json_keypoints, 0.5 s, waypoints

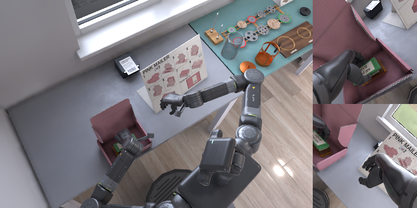R 404 -160 159, -2 14 -99, 99 16 0, 32, tips 15 24 125, 21 71 126, 4 70 125, -12 71 122, -27 73 109. L 434 90 87, -1 0 -100, -97 22 1, 39, tips 15 -20 124, 21 -73 125, 4 -73 125, -13 -72 121, -27 -68 110. Base. Camera 44 331 1428, 30 -33 -89, -68 -74 5
{"right": {"points": [406.3, -176.8, 277.8, 378.1, -164.6, 159.0, 429.1, -156.4, 158.9], "thumb": [15.2, 23.6, 124.6], "index": [20.7, 70.5, 125.7], "middle": [4.3, 69.9, 125.3], "ring": [-12.4, 70.9, 121.8], "little": [-27.2, 73.3, 109.4]}, "left": {"points": [435.8, 89.5, 207.2, 405.7, 96.6, 87.6, 462.9, 83.6, 86.9], "thumb": [14.7, -19.6, 124.3], "index": [20.6, -73.4, 125.4], "middle": [3.8, -73.1, 125.4], "ring": [-12.8, -72.0, 121.3], "little": [-27.4, -67.9, 109.5]}, "base": [0.0, 0.0, 0.000]}

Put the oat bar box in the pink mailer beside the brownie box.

{"right": {"points": [406.4, -176.9, 277.8, 378.1, -164.8, 158.9, 429.2, -156.5, 158.9], "thumb": [15.3, 23.2, 124.7], "index": [20.7, 70.7, 125.7], "middle": [4.4, 70.1, 125.4], "little": [-27.3, 73.1, 109.4]}, "left": {"points": [437.7, 90.5, 175.8, 415.4, 95.7, 56.0, 458.0, 86.1, 55.6], "thumb": [15.2, -38.9, 119.4], "index": [20.6, -62.7, 123.4], "middle": [3.8, -65.3, 123.3], "ring": [-12.8, -69.5, 120.6], "little": [-27.5, -67.7, 109.5]}}
